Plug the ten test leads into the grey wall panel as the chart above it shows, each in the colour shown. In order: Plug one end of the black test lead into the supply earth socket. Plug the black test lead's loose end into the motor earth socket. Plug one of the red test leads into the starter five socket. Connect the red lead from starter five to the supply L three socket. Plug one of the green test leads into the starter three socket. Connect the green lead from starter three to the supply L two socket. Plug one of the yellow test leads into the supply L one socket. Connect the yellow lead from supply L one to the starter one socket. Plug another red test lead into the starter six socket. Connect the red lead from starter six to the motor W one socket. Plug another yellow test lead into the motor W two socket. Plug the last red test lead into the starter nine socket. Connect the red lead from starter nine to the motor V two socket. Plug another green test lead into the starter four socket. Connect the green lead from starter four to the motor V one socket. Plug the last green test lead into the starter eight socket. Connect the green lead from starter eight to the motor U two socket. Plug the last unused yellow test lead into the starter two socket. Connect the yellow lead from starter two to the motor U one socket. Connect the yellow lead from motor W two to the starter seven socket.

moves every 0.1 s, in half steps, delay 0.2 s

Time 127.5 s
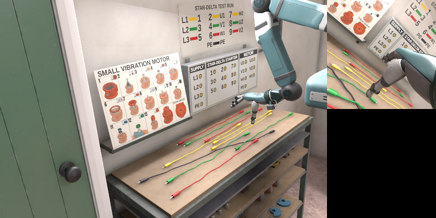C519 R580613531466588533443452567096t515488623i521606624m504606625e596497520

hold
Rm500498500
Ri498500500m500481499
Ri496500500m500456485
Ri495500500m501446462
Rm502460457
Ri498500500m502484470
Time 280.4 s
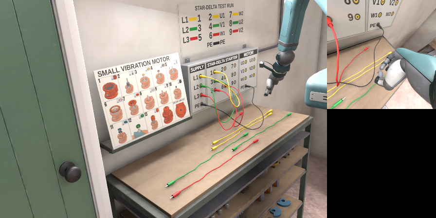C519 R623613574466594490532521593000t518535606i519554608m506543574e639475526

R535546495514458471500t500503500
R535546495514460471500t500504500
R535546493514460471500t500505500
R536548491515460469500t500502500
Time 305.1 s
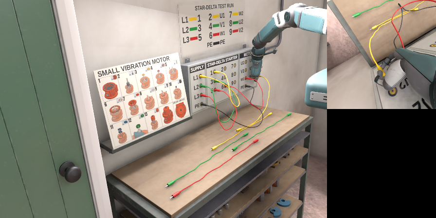C519 R637602649530563572455575452001t519535607i519556608m507545563e640513545

Rt500511494i502488492
Rt500512494
hold
Ri501488492
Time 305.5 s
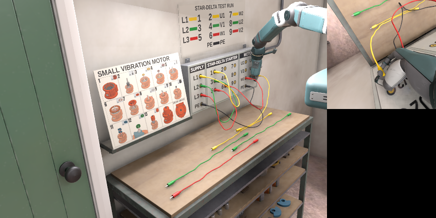C519 R636601649530562572455576453001t519535607i520556608m507545563e640513545

Rt501518489i502483487
R498502501t502525483i504478481
R495500505500498500500t503526482
R492498508i506477481
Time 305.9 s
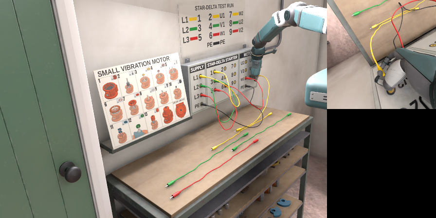C519 R636601649530562572455576453001t518535607i519556608m507545563e640513545

R491494510
R490494514
R490494514
R488494513
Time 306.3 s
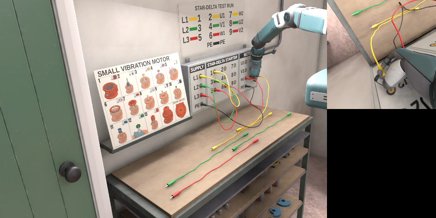C519 R636602650529563572455576452000t520537606i519557608m507545563e640516546

R488492513t500524484i506476480
Rt501524483i506476482
R491492510
R493492509
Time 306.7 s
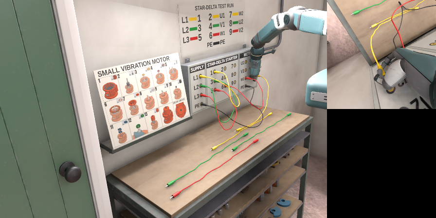C519 R635601651529563572456576452000t521537606i519557608m507545563e639517546

hold
hold
R494494507
hold
R491494510
